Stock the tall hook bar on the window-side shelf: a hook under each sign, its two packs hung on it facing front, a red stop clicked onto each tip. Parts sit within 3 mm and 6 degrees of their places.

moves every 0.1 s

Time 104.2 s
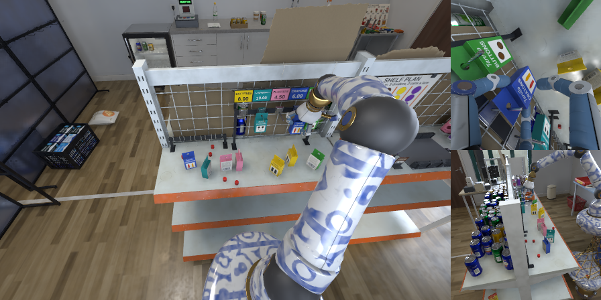C548 R580625404504592538421526444051t500463639i524514637m469518640e559544304

R500501500
R500501500t500505499m505492497
hold
hold
R500501500t500504499m504494498
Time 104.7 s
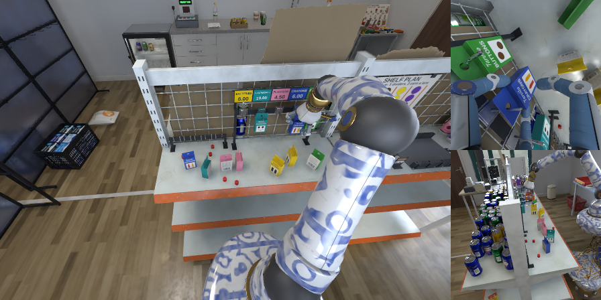C548 R580625404504592538421526444051t500463640i524514637m468518640e559544305

Rt500502500m502498500
Rt500500501i500500501m500500501
Ri501501502m499501502
Rt500499502i502501503m499501503
Rt500497503i502501504m498501504
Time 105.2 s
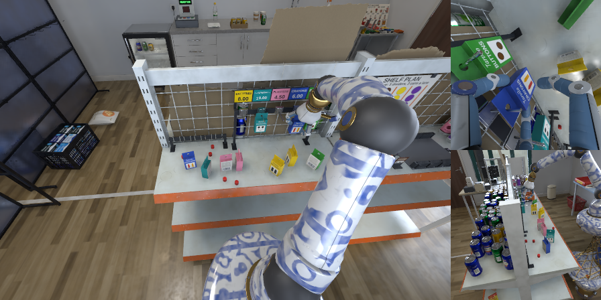C548 R580625404504592538421526444056t500461642i526515640m466520643e559544305

Rt500495505i506503507m495502505
Rt500495505i509505507m495503504
Rt500497503i509505504m498502502
Rt500498501i506504501
Ri504503500
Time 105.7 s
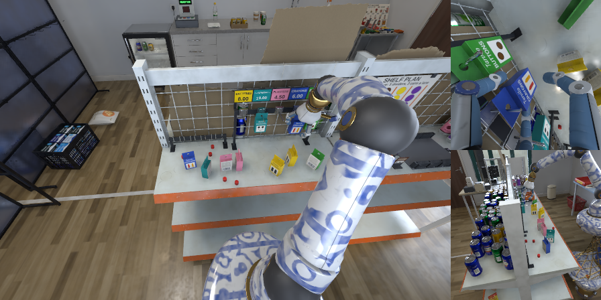C548 R580625404504592538421526444071t500455647i536521646m461523647e559544305

R499500499
R498499496i502501500
R498498492
R499496488
R501494486
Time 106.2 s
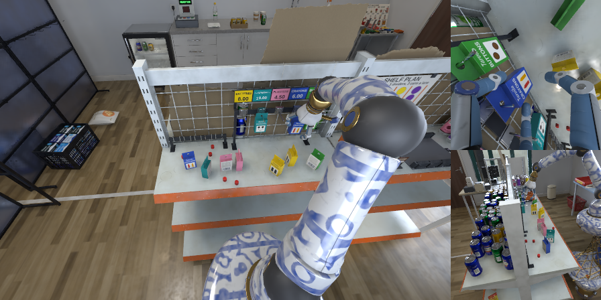C548 R580624400504592538421526445073t500455647i538522646m462523647e558542302

R501494488
R500496493
hold
hold
hold
R501499501502500501500t500506494i495497493m505497493
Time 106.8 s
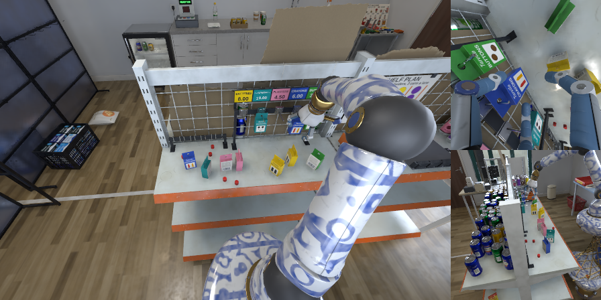C548 R580623398504592538421526444073t500455647i538522646m462523647e557540299

R501498502505500502500t500510490i490494487m510494487
R500497502507500503500t500512487i490494488m510494487
R500497503509500503500t500511491i491494493m509494492
R500497504510500504500i491495497m509495497
R500497503509500504500t500504499i492496499m505497499
